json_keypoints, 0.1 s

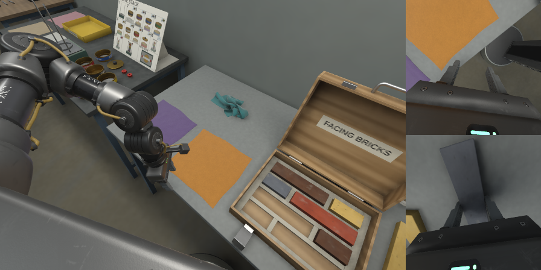R 434 -750 20, 0 0 -100, -17 -99 0, 50. L 362 210 119, 3 -19 -98, -97 -25 2, 60. Base. Head 17 52. Camera 123 22 706, 59 18 -78, 30 -96 0
{"right": {"points": [433.8, -750.0, 139.7, 440.0, -715.3, 19.9, 428.1, -783.9, 19.6]}, "left": {"points": [357.7, 232.1, 236.5, 322.8, 199.8, 119.3, 400.5, 219.7, 118.1]}, "base": [0.0, 0.0, 0.000], "head": [0.301, 0.899]}

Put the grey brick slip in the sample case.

{"right": {"points": [431.9, -749.8, 165.4, 437.2, -719.9, 45.5, 426.8, -778.9, 45.3]}, "left": {"points": [357.5, 232.4, 236.7, 322.6, 200.0, 119.5, 400.3, 219.9, 118.3]}, "head": [0.299, 0.900]}
